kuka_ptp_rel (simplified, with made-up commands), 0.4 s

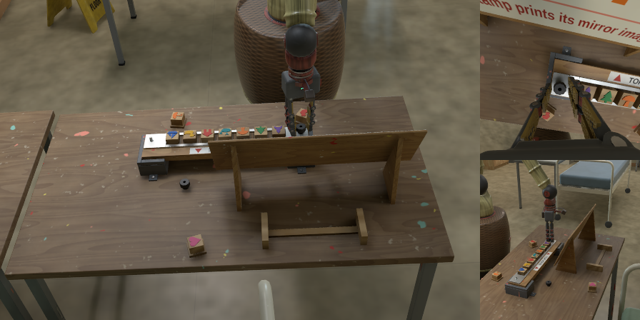R joints 21 1 53 91 0 35 165, 482 -174 96, 0 0 -100, -11 -99 0, 38. Torso joints 255. Base. Camera 1591 -682 1160, -69 20 -70, 34 94 -7

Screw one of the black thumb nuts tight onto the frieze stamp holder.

PTP_REL {A1 -0.03, A2 0.10, A3 -0.63, A4 0.44, A5 -0.18, A6 0.25, A7 -43.98}
